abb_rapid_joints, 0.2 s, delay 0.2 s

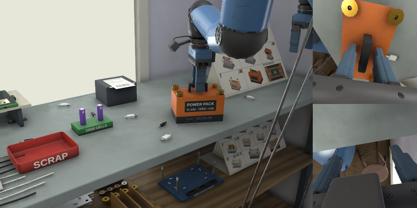R joints 40 2 113 0 -115 -40, 351 -443 188, 0 0 -100, 0 -100 0, 94. L joints -30 6 93 0 -99 -89, 420 18 109, 0 0 -100, 87 -49 0, 32. Torso joints 831. Base. Camera -272 706 417, 75 -56 -36, -60 -80 0
T_ROB_R: MoveAbsJ [40.0,2.0,112.7,0.0,-114.6,-40.0], vmax, fine, tool0;
T_ROB_R: g_MoveTo 94.0;
T_ROB_L: MoveAbsJ [-30.3,5.9,93.4,-0.1,-99.3,-88.9], vmax, fine, tool0;
T_ROB_L: g_MoveTo 32.3;
Set_torso [830.6];
Set_base [0.0,0.0,0.0];

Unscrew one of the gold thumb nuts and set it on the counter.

T_ROB_L: MoveAbsJ [-30.6,5.9,97.2,-0.2,-103.1,-91.4], vmax, fine, tool0;
Set_base [0.1,-0.1,0.0];
